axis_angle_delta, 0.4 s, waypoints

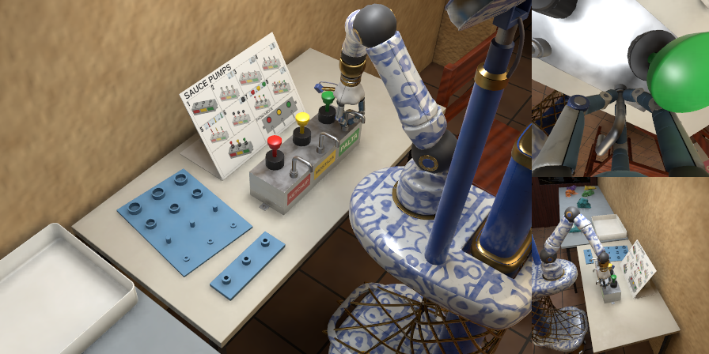R 413 -162 935, 0 0 -100, 4 -100 0, 10, tips 0 -13 146, 11 6 147, -11 7 146. Base. Camera -317 1070 2153, 45 -53 -72, -77 -64 -1

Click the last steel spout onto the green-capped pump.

position: 0.0 0.0 1.0; rotation: 0.10 0.15 -0.98 0.5; gripper: 3.1; thumb: 0.0 -1.4 0.0; index: 1.2 0.8 -0.1; middle: -1.1 0.6 0.1
base: 0.0 0.0 0.1
